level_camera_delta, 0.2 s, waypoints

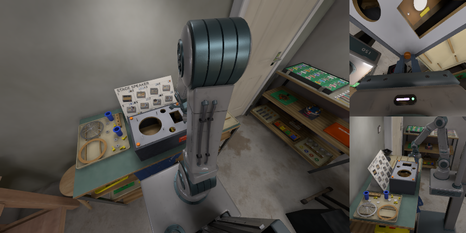R 102 569 415, 27 96 -5, 20 0 98, 17. Base. Camera 1598, 0 77 64, 100 0 0

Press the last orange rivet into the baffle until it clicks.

R499498500500500500511 B500500500
